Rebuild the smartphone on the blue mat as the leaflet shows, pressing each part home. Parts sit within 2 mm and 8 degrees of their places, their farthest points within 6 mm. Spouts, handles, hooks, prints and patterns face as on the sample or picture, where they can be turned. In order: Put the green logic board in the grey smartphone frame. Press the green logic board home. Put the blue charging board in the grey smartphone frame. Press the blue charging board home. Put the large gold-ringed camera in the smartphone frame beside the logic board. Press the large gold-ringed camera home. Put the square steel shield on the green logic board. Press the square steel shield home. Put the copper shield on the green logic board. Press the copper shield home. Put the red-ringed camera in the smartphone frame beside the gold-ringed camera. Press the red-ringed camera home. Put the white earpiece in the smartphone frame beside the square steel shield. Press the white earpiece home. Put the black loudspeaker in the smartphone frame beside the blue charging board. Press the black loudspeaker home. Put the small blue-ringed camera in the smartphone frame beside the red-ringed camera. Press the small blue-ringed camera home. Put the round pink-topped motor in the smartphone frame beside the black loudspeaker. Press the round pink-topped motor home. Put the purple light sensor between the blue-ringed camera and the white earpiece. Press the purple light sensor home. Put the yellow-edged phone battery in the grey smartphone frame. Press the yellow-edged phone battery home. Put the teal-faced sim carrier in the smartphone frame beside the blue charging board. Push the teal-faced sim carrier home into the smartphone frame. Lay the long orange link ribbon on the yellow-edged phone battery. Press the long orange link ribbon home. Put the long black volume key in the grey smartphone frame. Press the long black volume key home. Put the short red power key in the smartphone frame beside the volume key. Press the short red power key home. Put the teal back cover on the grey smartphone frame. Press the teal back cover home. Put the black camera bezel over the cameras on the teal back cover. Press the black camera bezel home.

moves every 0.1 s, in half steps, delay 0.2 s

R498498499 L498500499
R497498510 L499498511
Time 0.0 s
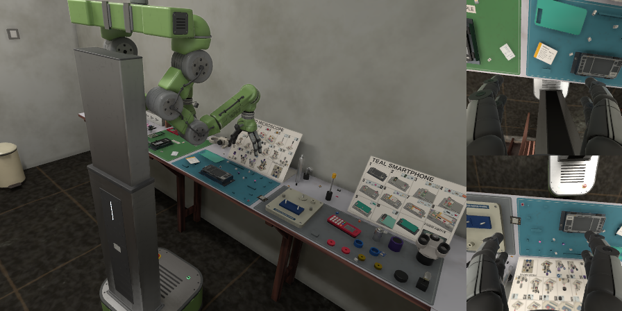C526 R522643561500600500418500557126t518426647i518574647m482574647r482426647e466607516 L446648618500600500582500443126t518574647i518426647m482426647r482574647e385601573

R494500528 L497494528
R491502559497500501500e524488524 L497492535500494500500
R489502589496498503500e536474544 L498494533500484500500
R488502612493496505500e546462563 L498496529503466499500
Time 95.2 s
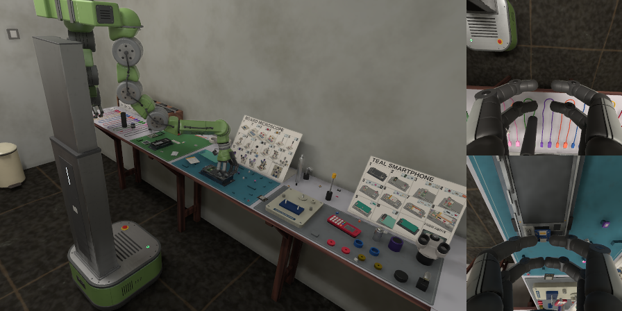C526 R507691575523595480565500576016t518483632i518515631m482507629r482493629e418619574 L279676716500600500422500563018t519517631i518483631m482483631r482517631e309619646

R498500499
hold
hold
hold
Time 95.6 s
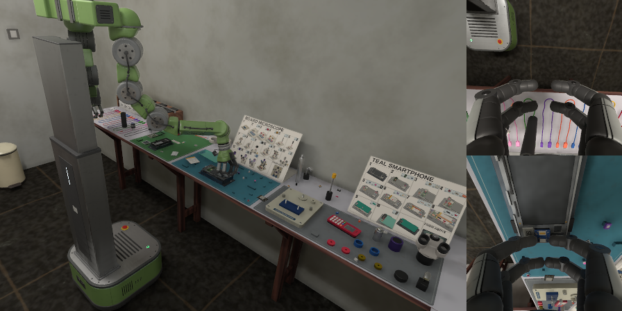C526 R507692574523595480565500576016t518483632i518515631m482508629r482492629e418619574 L279676716500600500422500563018t519517631i518483631m482483631r482517631e309619646

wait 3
R501500498503498504500
R502500496503496506500
R502502496503496506500
hold
R498504499
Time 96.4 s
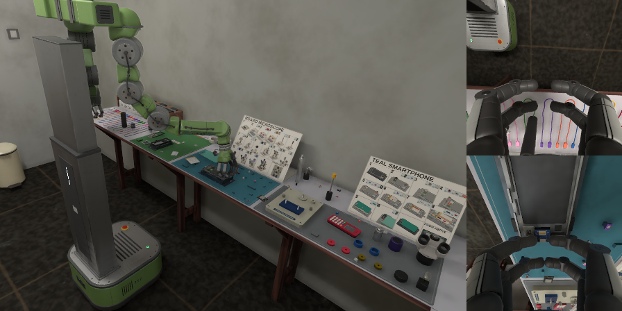C526 R507692574521596482563501577016t518483632i518515631m482508629r482492629e419618574 L279676716500600500422500563018t519517631i518483631m482483631r482517631e309619646

R498504499
hold
hold
R498504499
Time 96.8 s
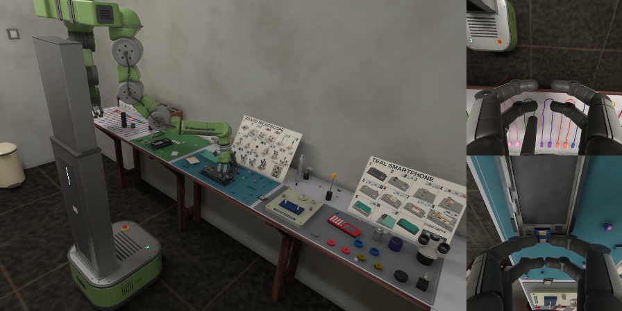C526 R507693574520596483563501578016t518483631i518515631m482508629r482492629e420618574 L279676716500600500422500563018t519517631i518483631m482483631r482517631e309619646

Rt500504498m500499500r500501500
Ri500493497m500498500r500502500
R498502499t500505498i500492496m500498499r500502499
Rm500498499r500502499
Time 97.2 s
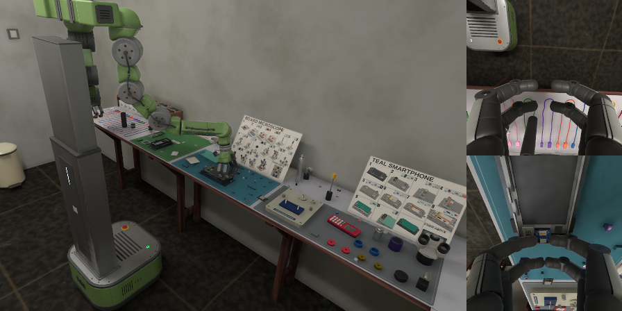C526 R507693574520597483563501578016t518483631i518515631m482507629r482493629e420618574 L279676716500600500422500563018t519517631i518483631m482483631r482517631e309619646

hold
Rt500504499i500494497
Rt500501500i500498499m500499500r500501500
R498504499t500499500i500501500m500501500r500499500
Rt500498500i500502500m500502500r500498500
R498502499t500497500i500503500m500503500r500497500
R498500499t500496500i500503500m500503500r500497500
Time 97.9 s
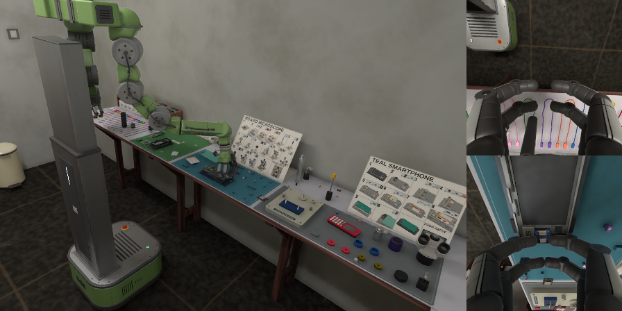C526 R507693574520597483563501578016t518483630i518515631m482507629r482493629e420618574 L279676716500600500422500563018t519517631i518483631m482483631r482517631e309619646

Rt500495501i500504500m500504500r500496500
R499498497t500495501i500502500
Rt500495501
hold
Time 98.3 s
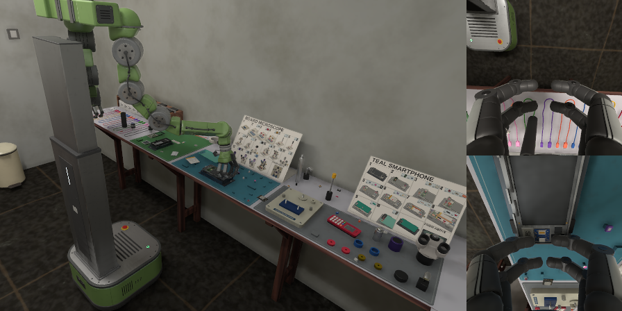C526 R507693574520597483563501578023t518479630i518519631m482511629r482489629e420618574 L279676716500600500422500563018t519517631i518483631m482483631r482517631e309619646

hold
R495500497517502520500t500507501i500496500m500499502r500501502
R492500498533504536500t500509501i500494500m500497502r500503502
R496498498528504528500t500509500i500494499
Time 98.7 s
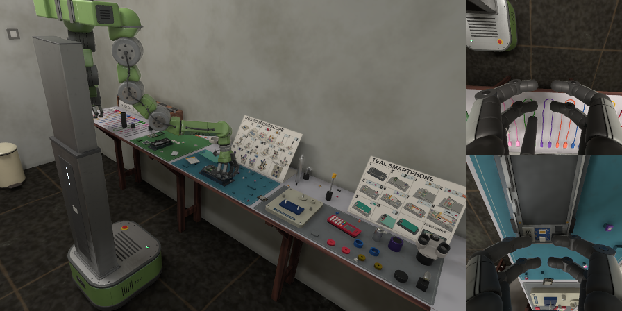C526 R507693574519597483563501578027t518476630i518519631m482512629r482488629e420618574 L279676716500600500422500563018t519517631i518483631m482483631r482517631e309619646

R498500499t500506499i500494499m500495500r500505500
R500500500503500504500t500505500i500494500m500495500r500505500
Rt500504500i500495500m500495500r500505500
Rt500504500i500495500m500496500r500504500
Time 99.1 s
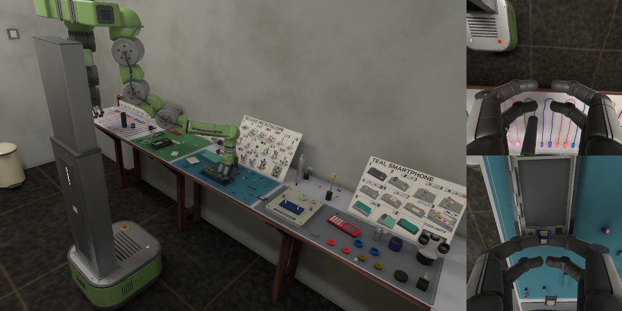C526 R506694575502600498565500576010t518486630i518512631m482509631r482491631e429615571 L279676716500600500422500563018t519517631i518483631m482483631r482517631e309619646

Rt500505500i500495500
R498500499t500505500i500496500
Rt500505500i500497500
R498504499t500501499i500497499m500496498r500504498
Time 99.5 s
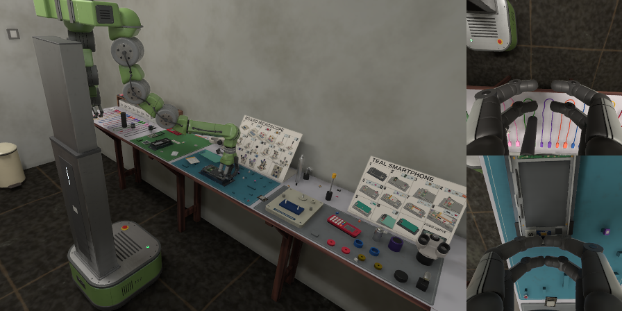C526 R506693575502600498565501576000t518491631i518506631m482506632r482494632e430614571 L279676716500600500422500563018t519517631i518483631m482483631r482517631e309619646

R498506499t500503497i500494496m500492495r500508495
R496518498t500506495i500489493m500488492r500512492
R495526497t500508495i500487492m500485491r500515491
R493524496m500486491r500514491
